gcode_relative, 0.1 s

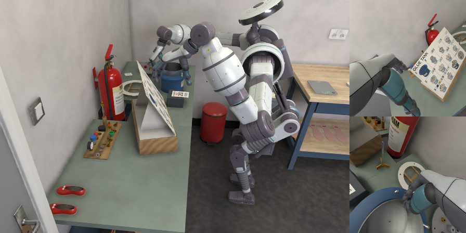R 741 -102 171, -32 -17 -93, 83 43 -36, 0, tips 22 48 153, 32 63 154, 6 64 154. L 472 621 464, 1 0 -100, -100 0 -1, 119, tips 21 14 152, 30 -130 154, 6 -130 154. Base. Camera 214 1681 1006, 19 -81 -56, -97 -24 3

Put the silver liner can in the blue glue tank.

T1 G91 G1 X0.2 Y0.0 Z-0.8
